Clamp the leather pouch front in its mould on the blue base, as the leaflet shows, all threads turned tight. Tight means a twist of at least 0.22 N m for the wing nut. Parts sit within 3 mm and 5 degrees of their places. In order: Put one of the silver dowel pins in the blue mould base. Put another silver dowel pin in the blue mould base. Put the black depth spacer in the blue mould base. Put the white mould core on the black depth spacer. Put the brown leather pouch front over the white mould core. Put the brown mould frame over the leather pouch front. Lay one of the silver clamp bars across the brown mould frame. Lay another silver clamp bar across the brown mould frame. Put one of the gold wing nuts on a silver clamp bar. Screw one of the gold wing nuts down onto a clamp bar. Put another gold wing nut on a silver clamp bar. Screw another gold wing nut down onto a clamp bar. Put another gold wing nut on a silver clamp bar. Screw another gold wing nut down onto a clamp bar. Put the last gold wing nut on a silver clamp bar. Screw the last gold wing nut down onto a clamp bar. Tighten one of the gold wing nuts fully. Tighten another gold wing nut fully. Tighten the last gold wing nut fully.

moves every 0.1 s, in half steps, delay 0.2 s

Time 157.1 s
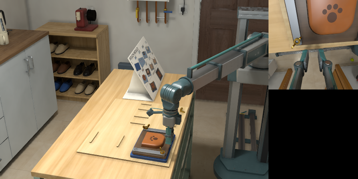C525 R541721592499600502534498594021e559665609

R537500643511542505500
R537500643511544505500
R538500641510544507500
R537500643511546508500
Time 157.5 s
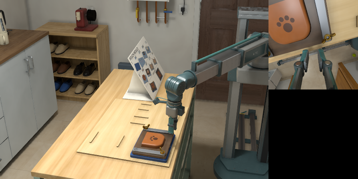C525 R547721614498600507553495585021e566665628

R538500641510546510500
R537500643510546510500
R538500641510544510500
R537500643510544510500
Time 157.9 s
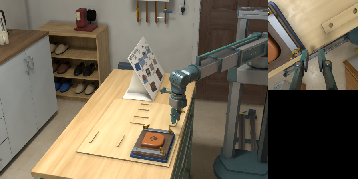C525 R553721637496599513572494569021e574665646

R538500641509542509500
R538500641507540510500
R538500641507536510500
R536504637507530510500
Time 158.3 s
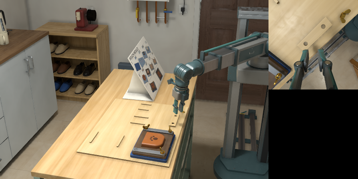C525 R559721659495598519587495549021e582666664

R532516622507526508500
R526530600505520506500
R517542565
R509546536
